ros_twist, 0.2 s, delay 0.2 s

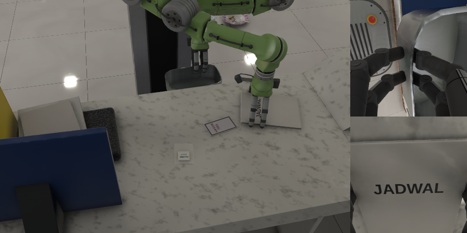R 460 242 779, 0 0 -100, -94 33 0, 126, tips 18 -81 142, 18 80 142, -18 80 142, -18 -81 142. L 164 115 728, 35 -2 -93, 93 -7 36, 0, tips 18 3 145, 18 -12 144, -18 -9 145, -18 4 145. Camera 1248 -201 1663, -67 13 -73, 19 98 0

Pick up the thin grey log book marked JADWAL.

right_twist: {linear: {x: 0.064, y: -0.057, z: 0.054}, angular: {x: 0.14, y: -0.08, z: -0.50}}
right_gripper: {position: 0.126}
right_thumb: {thumb_x: 0.000, thumb_y: 0.000, thumb_z: 0.000}
right_index: {index_x: 0.000, index_y: 0.000, index_z: 0.000}
right_middle: {middle_x: 0.000, middle_y: 0.000, middle_z: 0.000}
right_ring: {ring_x: 0.000, ring_y: 0.000, ring_z: 0.000}
left_twist: {linear: {x: 0.000, y: 0.000, z: 0.000}, angular: {x: 0.00, y: 0.00, z: 0.00}}
left_gripper: {position: 0.000}
left_thumb: {thumb_x: 0.000, thumb_y: 0.000, thumb_z: 0.000}
left_index: {index_x: 0.000, index_y: 0.000, index_z: 0.000}
left_middle: {middle_x: 0.000, middle_y: 0.000, middle_z: 0.000}
left_ring: {ring_x: 0.000, ring_y: 0.000, ring_z: 0.000}
